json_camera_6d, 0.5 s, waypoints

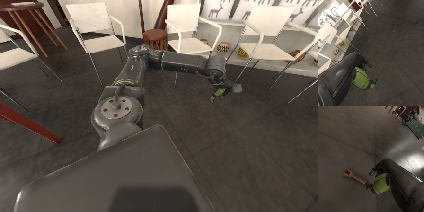R 352 802 510, -1 63 78, 99 -8 8, 13, tips 15 27 124, 16 66 125, 6 43 74, -10 40 66, -21 40 59. L 304 -36 552, 0 64 77, -92 30 -25, 25, tips 14 -19 124, 16 -74 125, 6 -44 74, -10 -40 66, -22 -39 60. Base. Head 62 50. Camera 977, 0 -64 -77
{"right": {"position": [0.352, 0.802, 0.510], "rotation": [-0.113, -0.771, 0.626, 0.994, -0.084, 0.076], "gripper": 0.013, "thumb": [0.015, 0.027, 0.124], "index": [0.016, 0.066, 0.125], "middle": [0.006, 0.043, 0.074], "ring": [-0.010, 0.040, 0.066], "little": [-0.021, 0.040, 0.059]}, "left": {"position": [0.304, -0.036, 0.552], "rotation": [0.390, 0.707, -0.590, -0.921, 0.302, -0.247], "gripper": 0.025, "thumb": [0.014, -0.019, 0.124], "index": [0.016, -0.074, 0.125], "middle": [0.006, -0.044, 0.074], "ring": [-0.010, -0.040, 0.066], "little": [-0.022, -0.039, 0.060]}, "base": [0.000, 0.000, 0.000], "head": [1.083, 0.872]}

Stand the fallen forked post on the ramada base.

{"right": {"position": [0.353, 0.811, 0.519], "rotation": [-0.117, -0.771, 0.626, 0.993, -0.088, 0.077], "gripper": 0.015, "thumb": [0.015, 0.025, 0.124], "index": [0.015, 0.068, 0.125], "middle": [0.006, 0.044, 0.074], "ring": [-0.010, 0.040, 0.066], "little": [-0.021, 0.040, 0.059]}, "left": {"position": [0.304, -0.036, 0.552], "rotation": [0.390, 0.707, -0.590, -0.921, 0.301, -0.248], "gripper": 0.025, "thumb": [0.015, -0.019, 0.124], "index": [0.016, -0.075, 0.125], "middle": [0.006, -0.043, 0.074], "ring": [-0.010, -0.040, 0.066], "little": [-0.021, -0.039, 0.059]}, "base": [0.000, 0.000, 0.000], "head": [1.081, 0.872]}
